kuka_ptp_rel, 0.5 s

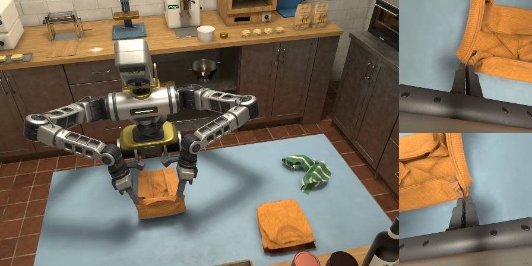R joints 115 35 -114 108 -80 55 -23, 461 -70 941, 23 29 -93, 97 0 24, 4. L joints 107 42 -105 109 -84 62 -26, 462 98 941, 23 -29 -93, -97 0 -24, 4. Torso joints 347. Base. Camera 1357 33 1932, -78 13 -62, 18 98 -2

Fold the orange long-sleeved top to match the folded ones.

R: PTP_REL {A1 -0.10, A2 -0.06, A3 0.01, A4 -0.18, A5 0.05, A6 0.01, A7 -0.13}
R: GRIP(2.8)
L: PTP_REL {A1 -0.07, A2 -0.06, A3 -0.01, A4 -0.17, A5 0.05, A6 -0.02, A7 -0.13}
L: GRIP(3.8)
SET_base({forward -86.5, left 0.0, turn_left 0.00})
